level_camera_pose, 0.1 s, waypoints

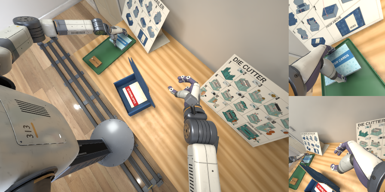R 96 494 208, -55 57 61, 77 7 64, 41, tips 15 19 124, 24 75 125, 7 75 125, -10 40 66, -21 39 60. L -230 778 692, 1 100 1, -70 1 -72, 96, tips 16 10 123, 21 -109 122, 4 -110 122, -13 -109 121, -28 -104 102. Base. Camera 798, -6 95 31, 100 7 0
R524624302445557561577507564041t500500500i500500500m500500500r500500500l500500500 L443694423501600501430501428096t500500500i500500500m500500500r500500500l500500500 B500500500

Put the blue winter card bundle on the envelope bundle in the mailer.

R524624302445557561577507564040m499500499 L443695423500600500430501429089t499475505i500518506m500509504r500505501l500504502
